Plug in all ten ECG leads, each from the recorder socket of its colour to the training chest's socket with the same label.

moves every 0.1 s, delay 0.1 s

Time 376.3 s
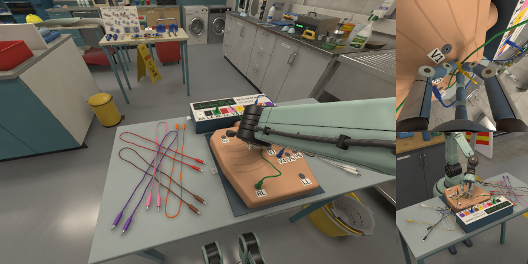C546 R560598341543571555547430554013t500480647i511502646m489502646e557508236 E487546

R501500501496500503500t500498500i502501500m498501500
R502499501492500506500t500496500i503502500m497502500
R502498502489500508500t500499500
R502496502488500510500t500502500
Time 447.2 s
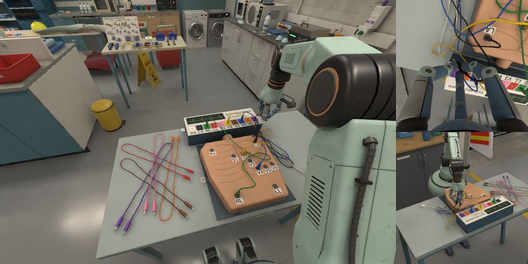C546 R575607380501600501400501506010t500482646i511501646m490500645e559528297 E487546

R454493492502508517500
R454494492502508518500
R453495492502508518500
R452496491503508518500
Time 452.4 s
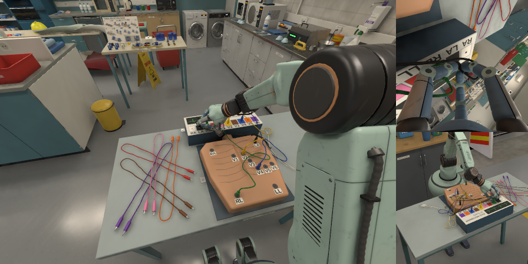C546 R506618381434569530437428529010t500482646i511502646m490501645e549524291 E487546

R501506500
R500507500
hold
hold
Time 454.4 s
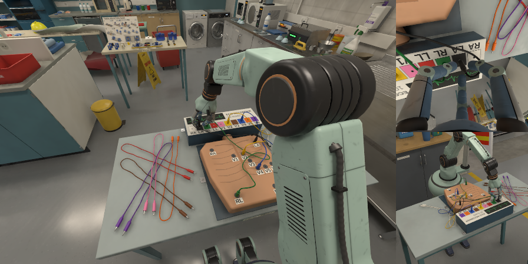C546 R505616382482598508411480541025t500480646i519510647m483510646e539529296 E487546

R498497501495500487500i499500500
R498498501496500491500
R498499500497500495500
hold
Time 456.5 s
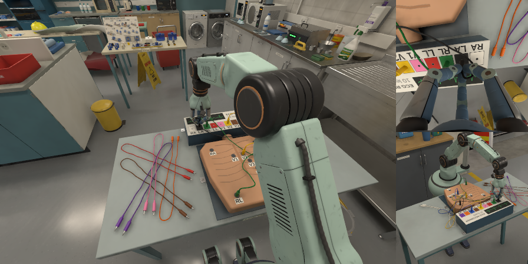C546 R504616383499600501409499541003t500491646i508505646m492505647e533536302 E487546

R500517500
hold
hold
R501509502
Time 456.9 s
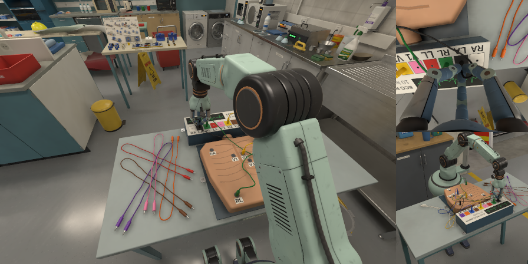C546 R504617383500600501409499541002t500491647i508504647m492504647e533536303 E487546

R501504502
R501501501
R501499501
R501499501t500507497m509495495
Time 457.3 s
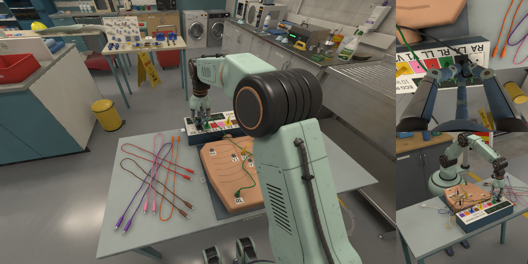C546 R504617382500600500409500541002t500490647i508504647m492504647e533536302 E487546

Rt500508496i488494494m510494494
Rt500509495i487493492m511494493
Rt500510495i486493492m512493493
Ri486493491m513493492
Rt500504497i492496494m507496495
Rt500494499i503503498m496503498
Rt500487499i511507499m488507499
Rt500487500i512508500m487508500
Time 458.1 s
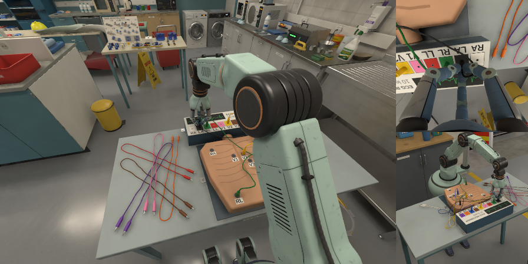C546 R504617382500600500409500541006t500488646i510505646m491505645e533536302 E487546

Ri511507501
Rt500497501i508506501m496503501
Ri506504501
hold
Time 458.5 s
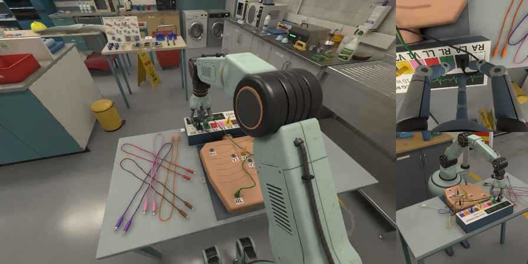C546 R504617382500600500409500541031t500477647i521512646m480512646e533536302 E487546

Ri503503500
R499500500500499500500i502502500
R499499500500497500500i501502500
R499497500500494500500
R500495500500490500500i500501501
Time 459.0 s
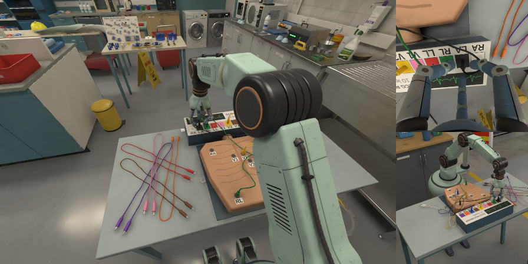C546 R504616382500600500408500539032t500477647i522513646m480512647e533536302 E487546

R500493500500486500500
R500492500500485500500i499501501
R501492500500485500500
R501492500500485500500i499500501
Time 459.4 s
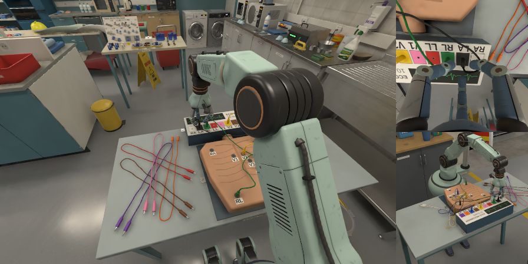C546 R504614382500600500402500521032t500477647i522513647m480512647e533536302 E487546

R502492500500485500500i499499500
R502493500500485500500
R502493500500485500500i499499499
R502494500500486500500
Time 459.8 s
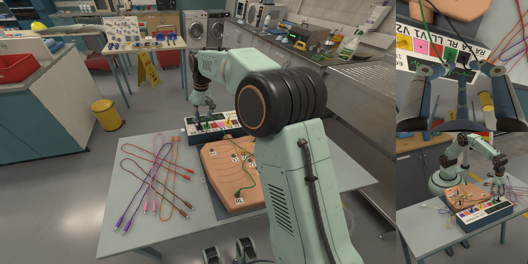C546 R505610382500600500400500499032t500477647i521513647m480512647e534535301 E487546

R502495500500489500500i499499500
R501497500500494500500
hold
hold
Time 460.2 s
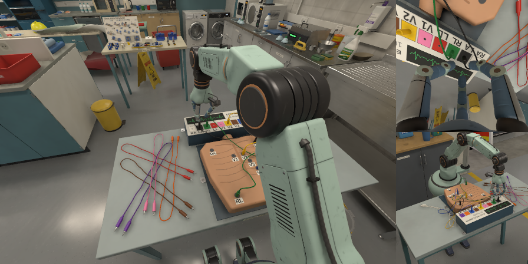C546 R506608382500600500402500482031t500477647i520512647m480512647e534535301 E487546

R506496497500501500500t500505500i496497500m504497500
R514492494500502499500
R525491489501505497500t500502499i497498499m502498499
R534494486501508494500t500508496i489494495m510494495
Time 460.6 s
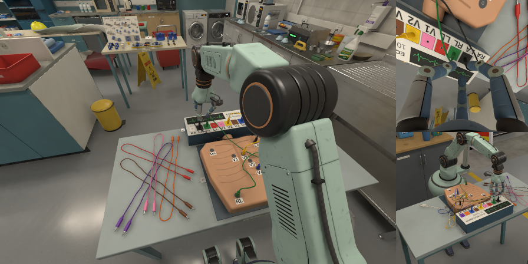C546 R509606381501600500401501483024t500480647i517510647m482510647e535533299 E487546

R540497483500510492500t500501500i499500500m501499500
R545500481500511491500
R547501481500512491500
R547502481500512491500
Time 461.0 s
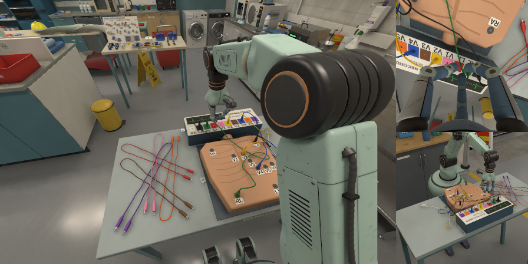C546 R526605374511599500401511497017t500483646i514508646m486508646e541526292 E487546

R546503481499511491500
R547504481498512491500
R547505481498512491500
R546505481498512490500
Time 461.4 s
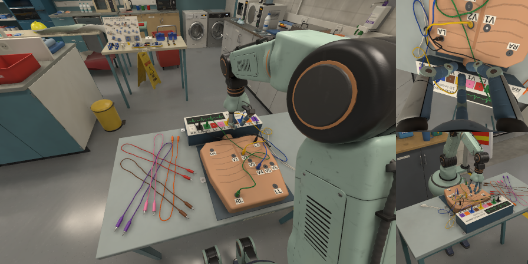C546 R547606366523597497404523515020t500482647i515509647m485509646e545521286 E487546

R546506481497511490500
R546506482497511491500
R547507482497512491500
R546508482496512492500
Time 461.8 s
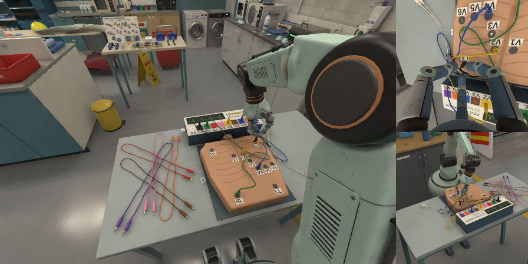C546 R568609357534593488412536530020t500482647i515509647m485509646e549520283 E487546

R546509482496512492500
R546510482496512491500
R545511482496511491500
R545512482495511492500
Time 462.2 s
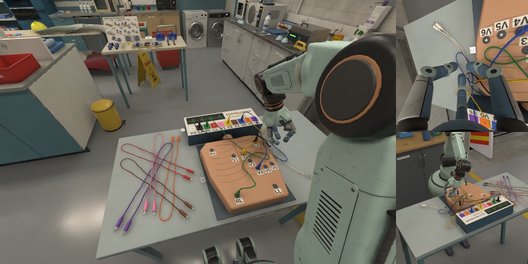C546 R588612349542588476424548543020t500482647i515509647m485509646e553521285 E487546

R545513483495511493500
R545516483494512493500
R544519483494512493500
R542522484494511493500
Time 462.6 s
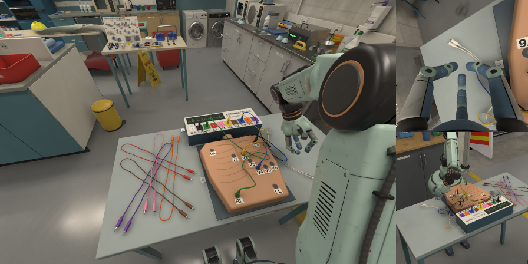C546 R608618341546581462438559551020t500482647i515509647m485509646e560525292 E487546

R534525487495510494500
R526527490495509494500
R515524495496506496500
R506520498498503498500
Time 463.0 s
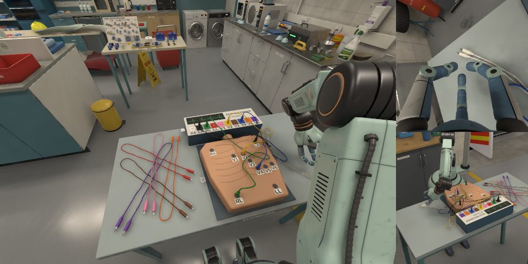C546 R623628334545573448452569555020t500482647i515509647m485509646e568533301 E487546

R502513499
R500507499
R500503500500500500500
hold
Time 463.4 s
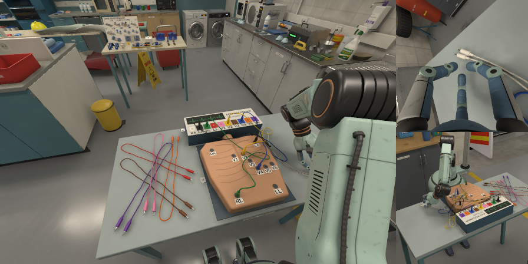C546 R625635334545571446455571555020t500482647i515509647m485509646e570537305 E487546

hold
hold
hold
R503500497502497501500
R506500494504493503500
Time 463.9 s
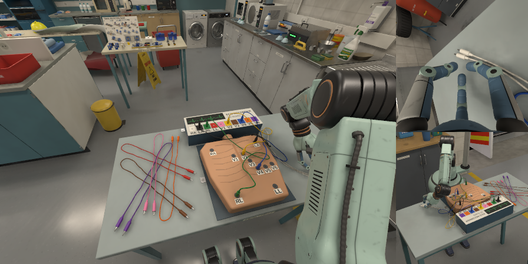C546 R625635334545571446454570554020t500482647i515509647m485509646e570537305 E487546

R508499491505490505500
R510499489506488506500
R512499489507487507500
R512500489507487507500
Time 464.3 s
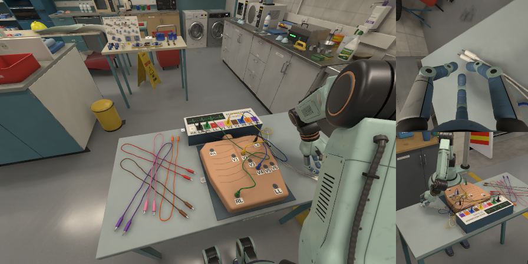C546 R629635330547578459441562551020t500482647i515509647m485509646e569531298 E487546

R511501489506487507500
R510502490505487508500
R509505492504489507500
R506507495503493504500
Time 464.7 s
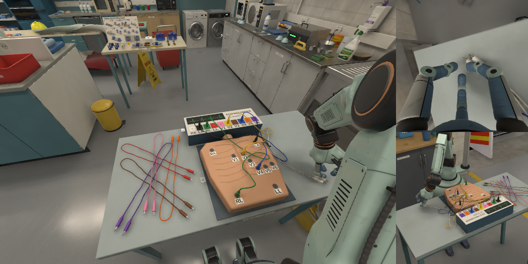C546 R634636326544586475425550543020t500482647i515509647m484509646e570524289 E487546

R503510498502496502500
R501510500
R500507501
R501504502
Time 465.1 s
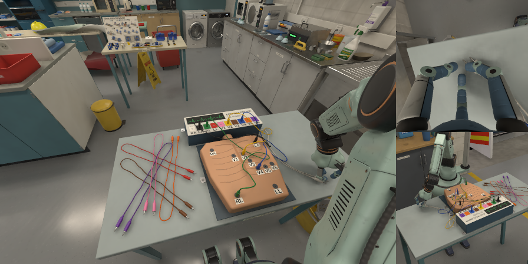C546 R635640325542588480421547540018t500482647i513507645m484509646e571524288 E487546

R502504503i503504502
R503505504i505505503
R503506505
R503507505i507507504
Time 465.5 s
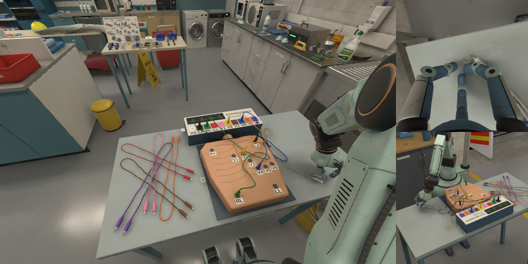C546 R636640327542588480421547540016t500482647i511505644m484509646e572525289 E487546

R504507506i509508505
R504504506i511510506
R502497502i511510506
R500491498i509510505
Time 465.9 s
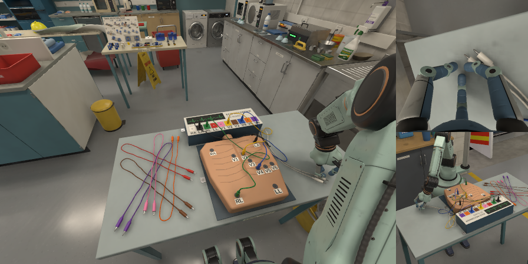C546 R637641330542588479421547540018t500482647i514506645m484509646e573527291 E487546

R499492498i507509503
Ri500501500
R500500500i495496498
Ri494494497
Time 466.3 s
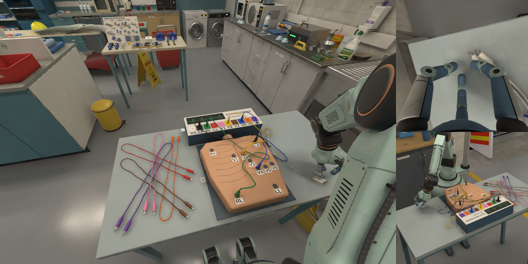C546 R637639329543588479421547540025t500482647i521515649m484509646e572525290 E487546

hold
R499499500499500500500
R498495501498500498500
R494492503498500495500
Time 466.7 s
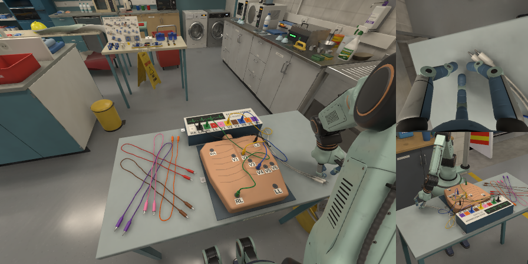C546 R637638329543588479422548540020t500482647i516509647m484509646e572525290 E487546

R487491505497500493500
R481494507495500491500
R477497509494500490500
R476499510494500490500
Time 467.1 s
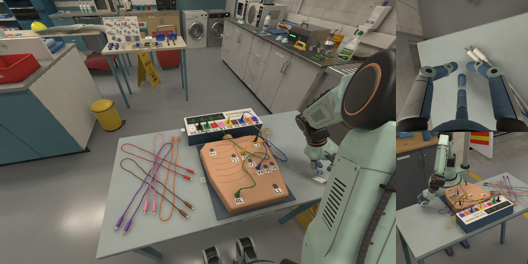C546 R631635331553581474428559537020t500482647i516509646m484509646e568525291 E487546

R478500509495500491500
R484501507496500493500
R490501504498500495500
R494501502499500497500
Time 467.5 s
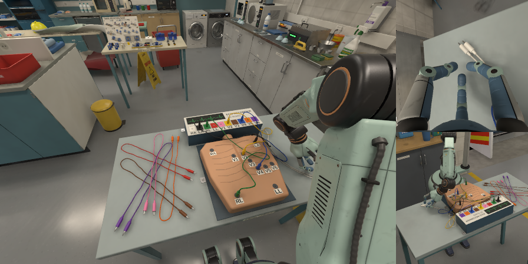C546 R623635335562572469436570532020t500482647i516509646m484509646e563528296 E487546

hold
hold
hold
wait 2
R507499494500501500500
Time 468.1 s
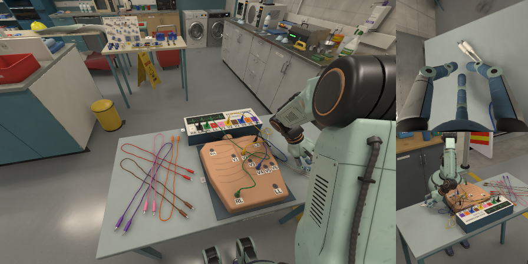C546 R622635335563571469437571532020t500482647i516509646m484509646e562529297 E487546

R515498487500502500500
R522498481500503500500
R525498477500503500500
R527500476500503500500
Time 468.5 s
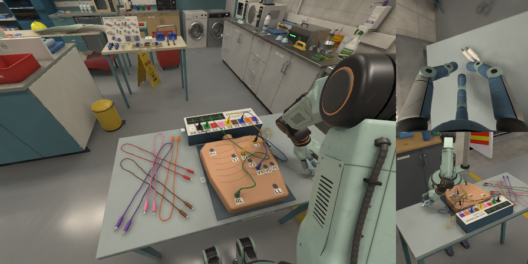C546 R627634330563571467438571534020t500482647i516509646m484509646e564528295 E487546

R526504477499503500500
R519511483
R511517490500501500500
R505518495500501500500
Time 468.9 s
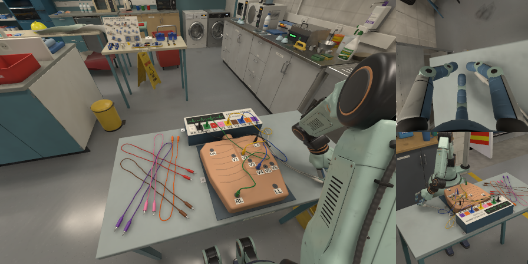C546 R638636321561571464439571536020t500482647i516509646m484509646e569527294 E487546

R501514499
R496507502
R493503504
R491501505
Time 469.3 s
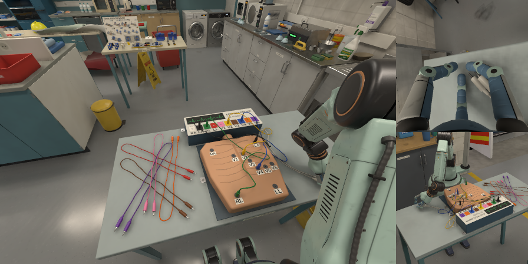C546 R639642319561571463439571536019t500482647i515508646m484508646e571530297 E487546

R491500506m500502501
R491500506i501502501m500503501
R491501506i501502501m500503501
R491501505
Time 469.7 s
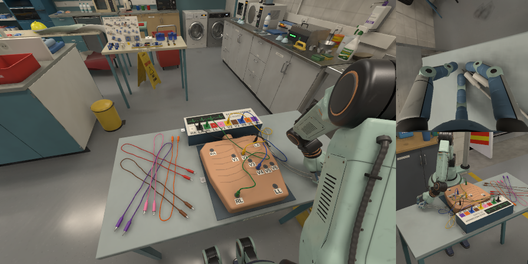C546 R635642322561571464439571536019t500482647i515508646m485507646e570530297 E487546

R492501505i500503501m500504501
R491501505m499504501
R492501505i500504501m499505501
R495501504i501504501
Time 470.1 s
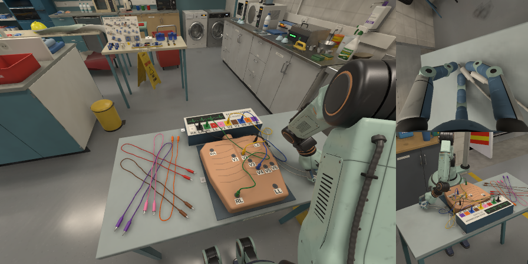C546 R631642324561571464439571536019t500482647i515507646m485507646e568531298 E487546

Ri501504501
Rm499505501
Ri501505501
Ri494498500m506498500
Ri490496496m510496496
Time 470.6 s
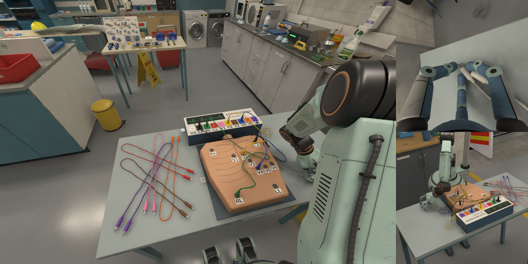C546 R630642325561571464439571536019t500482647i515508646m485508646e567531299 E487546

R500501500m509496496
Ri493499497m507498497
Ri496502499m504501499
hold
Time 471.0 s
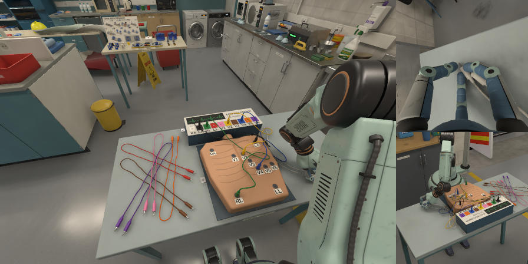C546 R630642325561571464439571536013t500482647i512505645m489505645e567531298 E487546

hold
hold
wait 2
R503498504
R506495508
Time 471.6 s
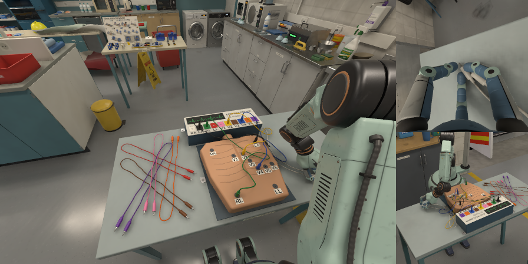C546 R630642325561571464439571536013t500482647i512505646m489506646e567531298 E487546

R509496511
R509500511
R508503509
R506504507
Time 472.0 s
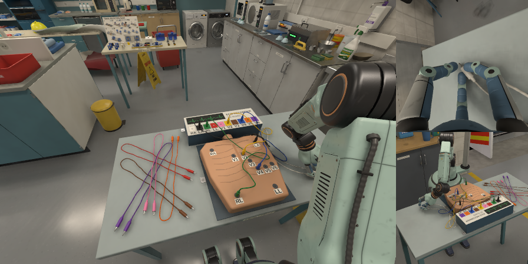C546 R633641330560571463439571536013t500482647i512505646m489506646e569532300 E487546

Rm505498498
Rm506497497
R500501500
Ri496503499m505499498
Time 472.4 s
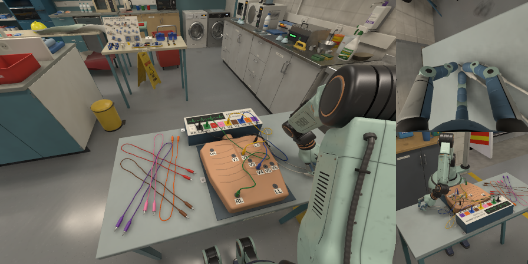C546 R634642331560571463439571536011t500482647i511503645m491505645e570534301 E487546

hold
Ri498501499m502500499
Ri499500500m499500500
Rt500498500i502501500m498501500
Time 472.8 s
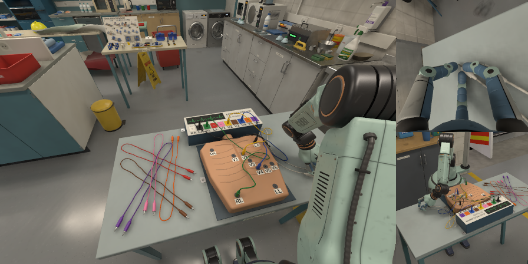C546 R634642331561571464439571536011t500482647i512503645m491505645e570534301 E487546

Ri503502500m497502500
hold
hold
Ri502503501
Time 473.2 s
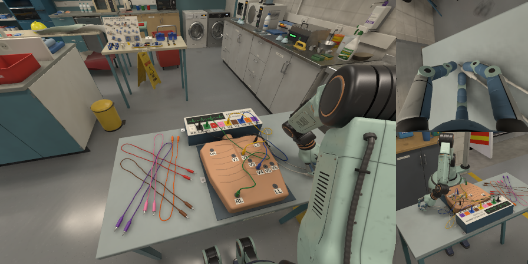C546 R634642331561571464439571536015t500480647i513503644m489507645e570534301 E487546

hold
R500499500i502504501
R499496501i502504502
R496491502
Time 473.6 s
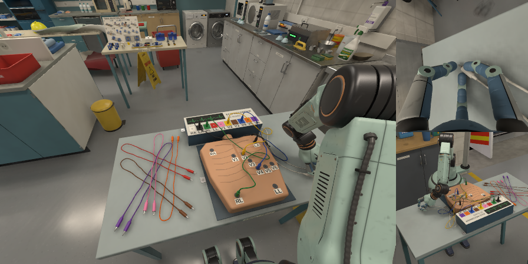C546 R634641331560571464439571536017t500480647i514505645m488507645e570534301 E487546

R492486505i502502501m497502501
R485486508i501502500m496502501
R478489513i501502500m496502501
R476494513m497502501
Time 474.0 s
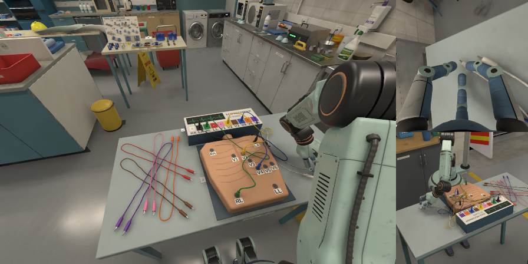C546 R630636334561571464439571536020t500480647i516508646m486508645e567531299 E487546

R481498511i501502501m498501501
R488499507
R493500504
R496500502
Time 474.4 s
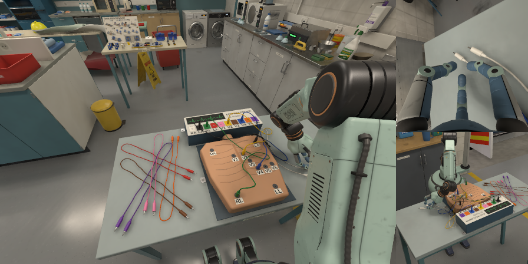C546 R622635338561571464439571536023t500480647i517510647m483510646e564532300 E487546

hold
hold
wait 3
R498500493500497500500
R495501486500494500500
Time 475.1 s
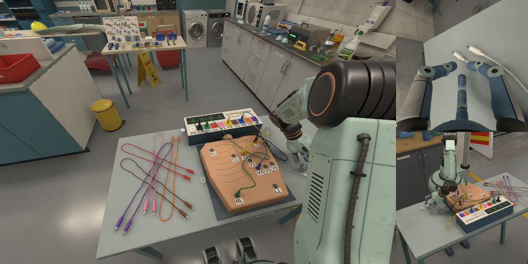C546 R622635338561571464439571536023t500480647i517510647m483510646e563532300 E487546

R493502478500491500500
R493505476500490500500
R496511481500491500500
R500516490500494500500
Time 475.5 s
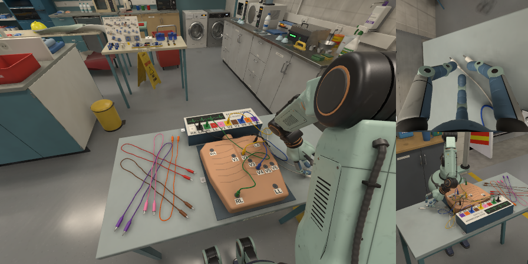C546 R619636330565571471435571529023t500480647i517510647m483510646e561526294 E487546

R502515496500497500500
R502511498
R501505499
hold
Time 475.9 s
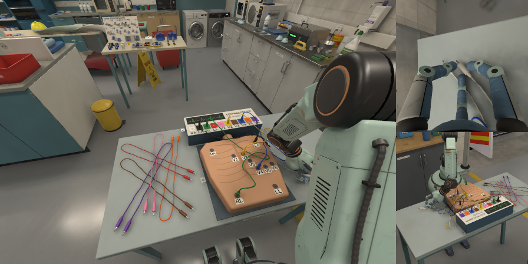C546 R619642327566571475434571525022t500480647i517509646m483509646e561527295 E487546

R501502500m500503501
Ri501503501
Ri494498501m506499501
Ri491497498m509497498
Rm508498498
Ri496501499m504501499
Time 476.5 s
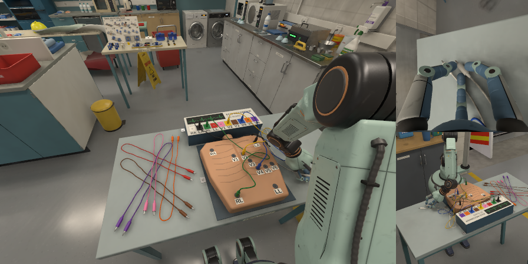C546 R619642327566571475434571525016t500480647i512506646m487506646e561527295 E487546

hold
Rm503502500
hold
hold
